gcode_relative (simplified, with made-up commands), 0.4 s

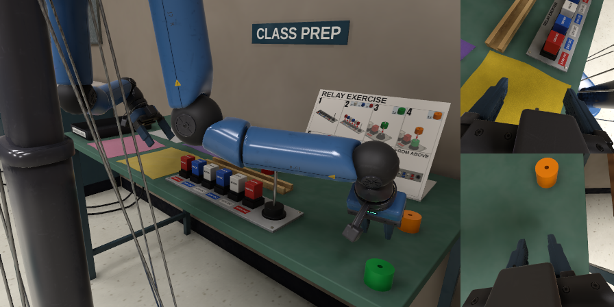R 361 -517 67, 58 11 -81, 20 -98 0, 35. L 333 243 107, 17 -65 -74, -97 -26 0, 94. Base. Camera -299 -753 436, 66 68 -31, 72 -70 1

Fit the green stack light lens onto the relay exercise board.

T1 G91 G1 X-27.3 Y-15.8 Z11.1 A-1.3 B7.8 C-4.2 S47.9
